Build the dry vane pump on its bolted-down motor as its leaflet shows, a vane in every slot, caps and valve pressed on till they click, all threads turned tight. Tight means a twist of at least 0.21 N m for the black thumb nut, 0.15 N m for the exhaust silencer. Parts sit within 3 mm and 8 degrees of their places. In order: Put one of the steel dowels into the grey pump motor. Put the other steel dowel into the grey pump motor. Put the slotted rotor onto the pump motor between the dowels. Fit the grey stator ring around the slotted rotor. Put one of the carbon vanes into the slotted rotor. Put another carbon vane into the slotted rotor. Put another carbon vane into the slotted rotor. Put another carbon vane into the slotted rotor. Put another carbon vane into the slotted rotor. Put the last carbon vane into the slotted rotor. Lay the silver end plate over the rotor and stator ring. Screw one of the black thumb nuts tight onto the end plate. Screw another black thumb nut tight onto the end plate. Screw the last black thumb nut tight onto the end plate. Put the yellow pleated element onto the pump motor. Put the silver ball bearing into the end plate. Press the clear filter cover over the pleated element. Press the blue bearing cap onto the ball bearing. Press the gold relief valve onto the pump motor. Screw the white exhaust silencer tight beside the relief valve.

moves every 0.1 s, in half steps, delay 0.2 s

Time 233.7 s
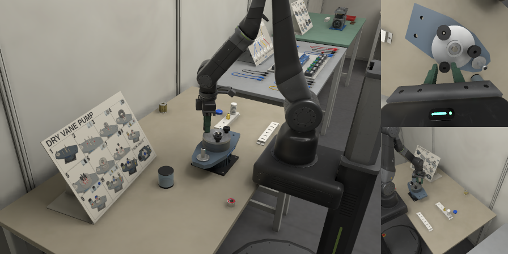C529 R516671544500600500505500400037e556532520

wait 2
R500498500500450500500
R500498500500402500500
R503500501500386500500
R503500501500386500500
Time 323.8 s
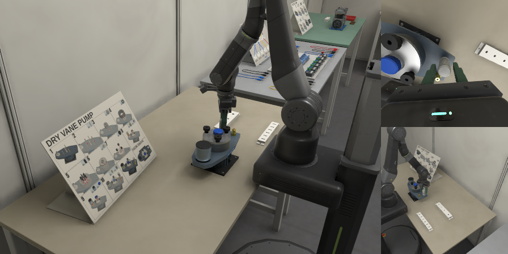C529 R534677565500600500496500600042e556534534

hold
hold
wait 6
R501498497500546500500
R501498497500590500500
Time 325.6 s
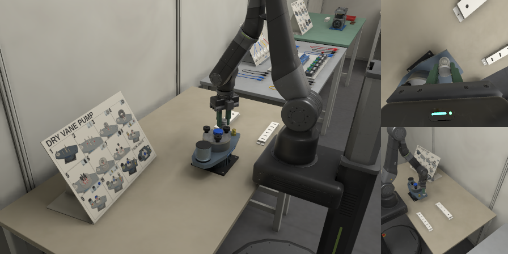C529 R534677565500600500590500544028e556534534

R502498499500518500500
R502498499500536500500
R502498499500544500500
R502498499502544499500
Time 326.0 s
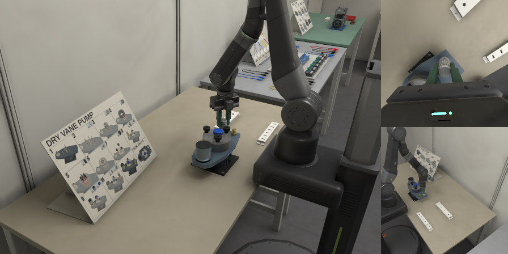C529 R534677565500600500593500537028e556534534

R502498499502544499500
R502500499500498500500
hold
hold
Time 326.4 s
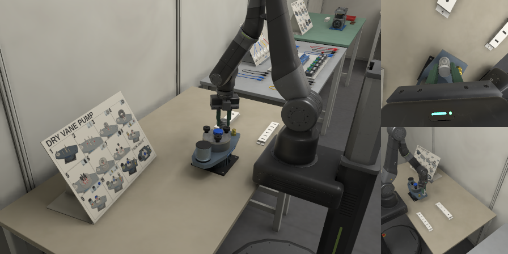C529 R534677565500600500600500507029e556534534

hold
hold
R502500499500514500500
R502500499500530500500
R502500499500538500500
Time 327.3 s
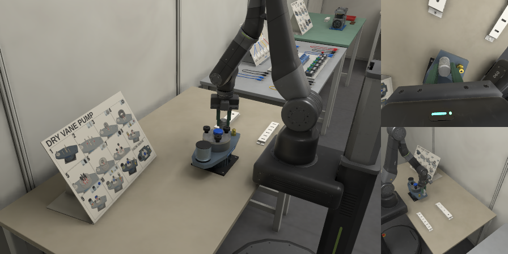C529 R533677565500600500599500487029e556534534

R502500499500540500500
R502500499500526500500
hold
hold
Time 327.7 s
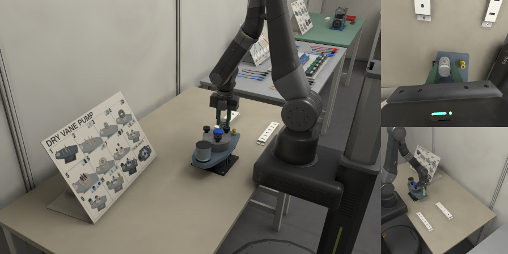C529 R533677565500600500592500461029e556534534

R502500499500504500513
hold
hold
hold
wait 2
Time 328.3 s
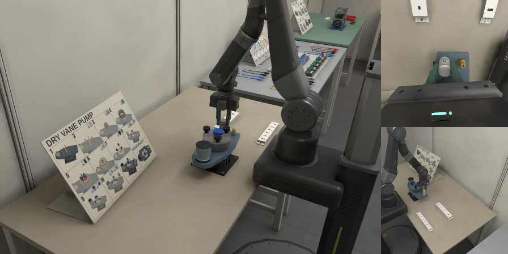C529 R533677565500600500591500459029e556534534

R502496499500500500504
R502476499
R499452498
R497426492
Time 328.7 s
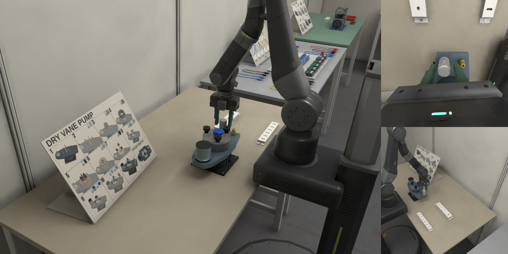C529 R534677565500600500591500459046e558533533

R496410482500500500540
R486416458500500500540
R477430434499500498534
R470444419
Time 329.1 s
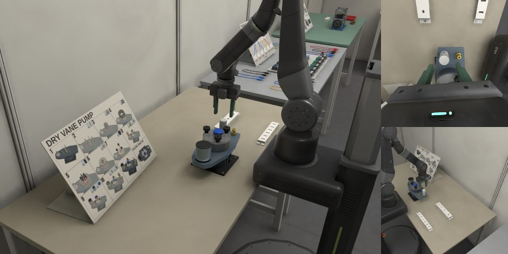C529 R533660562500600500591500458077e576527522

R468452412500500500500
R467456410
R468456412
R469456415
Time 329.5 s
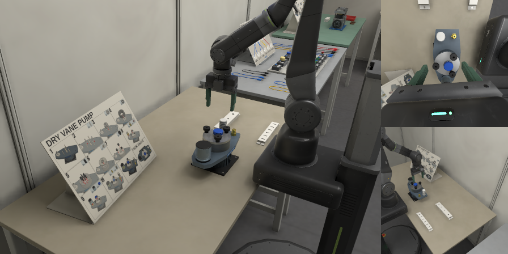C529 R527649546501600501591500458087e586526515

R469460422
R477472440
R485482461
R492492482
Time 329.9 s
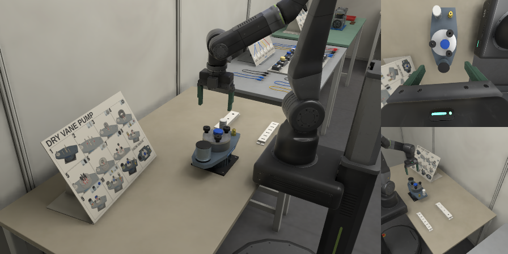C529 R520638526500600501591500458100e593525513

hold
hold
hold
hold
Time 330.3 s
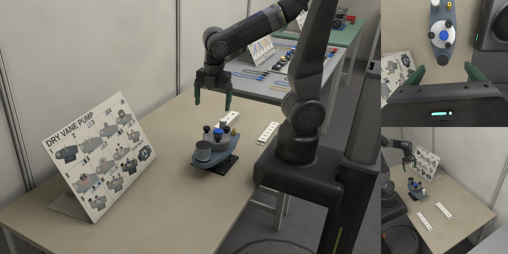C529 R518637522500600500591500458100e593525513

hold
R501502502
hold
hold
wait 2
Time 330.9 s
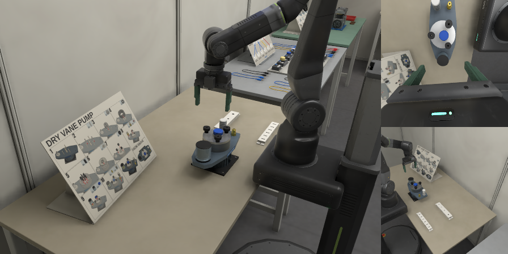C529 R518637523500600500591500458100e593525513

hold
hold
hold
hold
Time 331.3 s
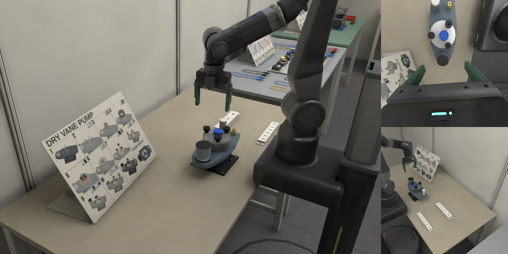C529 R518637523500600500591500458100e593525513

hold
hold
hold
hold
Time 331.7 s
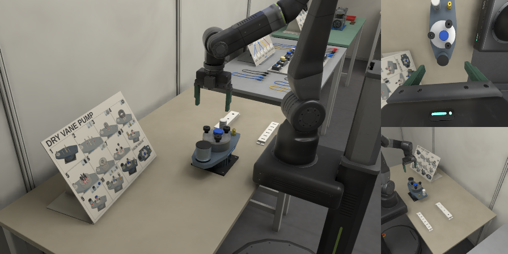C529 R518637523500600500591500458100e593525513

done
